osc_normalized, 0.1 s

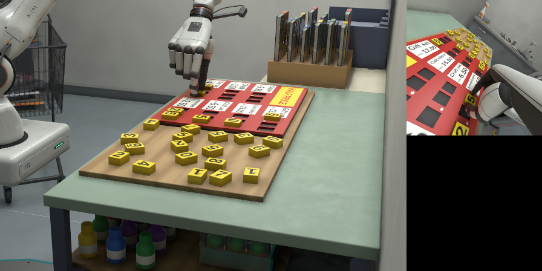R 519 309 908, 0 -3 -100, -4 -100 3, 20, tips 21 38 176, 22 96 178, 9 62 99, -14 55 90, -30 55 81. Base. Camera 949 -1244 1319, -24 91 -33, 96 26 2

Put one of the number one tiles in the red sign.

[0.000, 0.000, 0.000, 0.000, 0.000, 0.000, 0.71, 0.000, 0.000, 0.000, 0.000, 0.000, 0.000, 0.000, 0.000, 0.000, 0.000, 0.000, 0.000, 0.000, 0.000, 0.000, 0.000, 0.000, 0.000]
